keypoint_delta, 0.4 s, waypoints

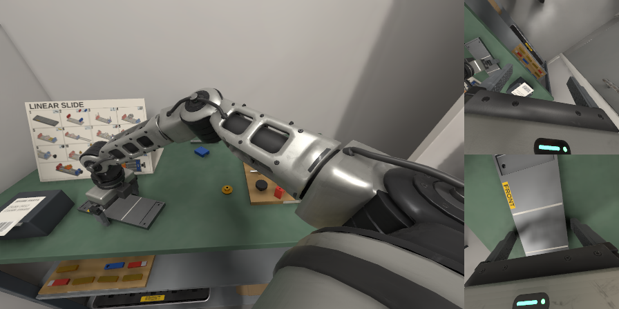R -358 428 308, -21 98 5, 24 0 97, 110. L -451 143 12, 0 100 0, -73 0 -68, 110. Base. Head -43 36. Camera 444, 0 59 81, 100 0 0

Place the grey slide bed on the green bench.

R500500500508501530493501471 B500500500
